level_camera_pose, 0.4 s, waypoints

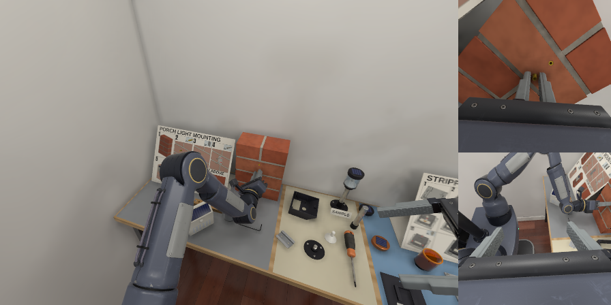R 271 304 169, -79 55 27, 32 0 95, 110. L 126 582 636, 33 1 94, 67 -70 -23, 14. Base. Camera 746, 0 59 81, 100 0 0
R568576292421555527532500595110 L531646409533501594567430477014 B500500500

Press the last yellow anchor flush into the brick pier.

R568576292421555527532499595110 L530645406533500594567430477014
